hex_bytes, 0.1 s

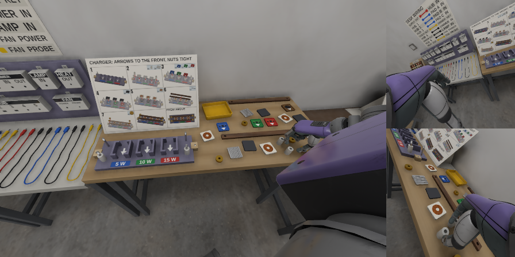R 373 449 311, 0 100 1, -64 0 77, 17, tips 15 25 124, 15 70 125, 6 44 74, -10 40 66. L -389 125 -134, 0 100 0, 53 0 -85, 96, tips 15 12 123, 21 -106 124, 4 -106 125, -13 -107 122. Base. Head -32 49. Camera 502, 0 75 66, 100 0 0

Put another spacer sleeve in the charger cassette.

7FF80084C800800800D39800800800800800800800800800800800800800800800800800800000800800800800800800800800800800800800800800800800800
